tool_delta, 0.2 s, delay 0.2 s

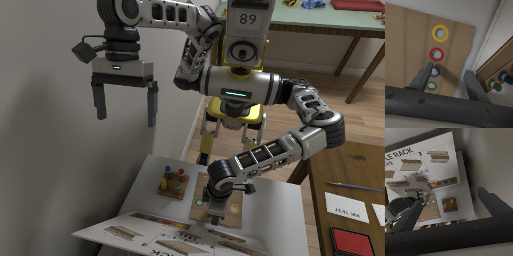R -150 304 324, -8 90 -43, -97 3 24, 110. L 65 658 258, -1 100 -4, -20 -4 -98, 62. Base. Camera 689, -1 72 69, 100 2 0

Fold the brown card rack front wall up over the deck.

R500500500 L499498523506500500507 B500500500
